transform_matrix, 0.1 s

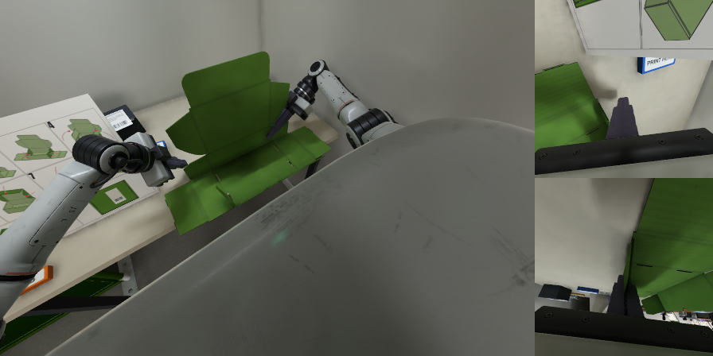R 525 -346 845, 4 78 -62, -100 5 0, 2. L 583 -31 846, 39 -40 -83, 89 -5 45, 0. Base. Head -37 57. Camera 126 -42 1312, 44 -33 -84, -60 -80 0
right matrix: -0.031 -0.999 0.038 0.525 -0.624 0.049 0.780 -0.346 -0.781 0.001 -0.625 0.845; gripper: 0.002
left matrix: 0.225 0.892 0.392 0.583 0.914 -0.054 -0.402 -0.031 -0.337 0.449 -0.828 0.846; gripper: 0.000
base: 0.000 0.000 0.000
head: -0.639 0.992

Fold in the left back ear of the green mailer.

right matrix: -0.037 -0.998 0.042 0.526 -0.630 0.056 0.775 -0.347 -0.776 0.003 -0.631 0.840; gripper: 0.001
left matrix: 0.243 0.898 0.368 0.545 0.884 -0.049 -0.464 -0.043 -0.399 0.438 -0.806 0.844
